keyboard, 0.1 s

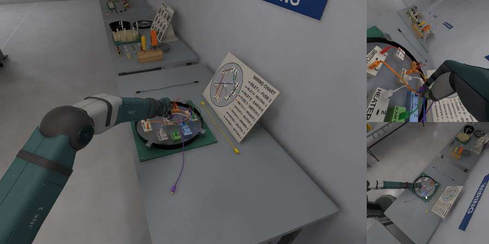R -59 629 791, 32 91 24, 8 -28 96, 3, tips 12 32 126, 16 53 126, 7 45 63. Base. Camera 766, 0 65 76, 100 0 0

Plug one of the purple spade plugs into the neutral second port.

> a11 s2 i2 e3 j4 x3
